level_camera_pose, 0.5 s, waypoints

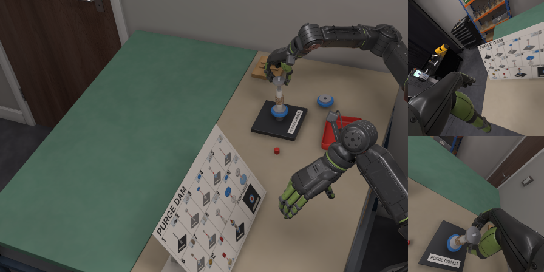R 120 1260 1510, 0 100 0, -84 -1 54, 37, tips 15 19 125, 24 71 126, 6 71 125, -10 42 56, -22 41 51. L 131 1095 860, 0 100 0, 98 0 21, 96, tips 15 12 123, 21 -106 124, 4 -106 125, -13 -107 122, -28 -104 102. Base. Camera 1459, -7 70 71, 99 10 0
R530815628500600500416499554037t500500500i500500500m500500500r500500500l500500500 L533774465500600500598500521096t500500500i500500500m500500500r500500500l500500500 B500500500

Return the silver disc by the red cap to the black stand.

R530818628500600500416500555023t501512498i499494499m500494499r499500501l501499501 B500500499
